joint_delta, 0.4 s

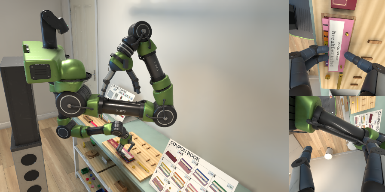R joints 29 78 129 20 115 -14, 233 -344 1450, 0 0 -100, 100 0 0, 126, tips 0 -75 146, 12 74 147, -12 74 147. L joints -38 -2 107 -29 -76 -134, 443 9 844, 1 0 -100, 99 15 1, 34, tips 0 26 129, 12 -26 131, -12 -26 131. Torso joints 651. Base. Camera -65 -999 1707, 50 79 -35, 86 -51 6

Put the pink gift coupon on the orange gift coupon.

R501500500500500500500 L496501500498497503485t500497499i500503499m500503499 B500500500
